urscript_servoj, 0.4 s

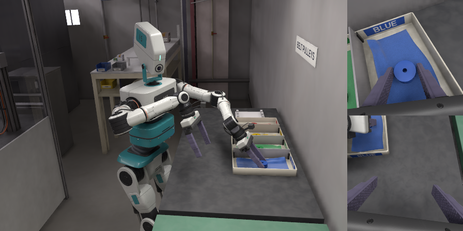R joints 107 54 -89 118 -93 86 55, 481 -204 166, 38 6 -92, 16 -99 0, 128. L joints 83 3 -93 60 -132 71 75, 697 23 24, 62 10 -77, 16 -99 0, 55. Torso joints 370. Base. Camera 1093 -1391 844, -51 78 -36, 85 53 -5
servoj([1.8709, 0.9388, -1.5466, 2.0522, -1.6179, 1.4958, 0.9641]) # right
rq_move(0) # right
servoj([1.4543, 0.0508, -1.6171, 1.0458, -2.3087, 1.2351, 1.3094]) # left
rq_move(145) # left
set_torso([0.370])
set_base([0.000, 0.000, 0.0000])

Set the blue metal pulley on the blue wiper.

servoj([1.8711, 0.9391, -1.5466, 2.0535, -1.6182, 1.4958, 0.9650]) # right
servoj([1.4707, 0.0586, -1.6094, 1.0666, -2.2991, 1.2545, 1.3084]) # left
rq_move(123) # left
set_base([0.000, 0.000, 0.0001])
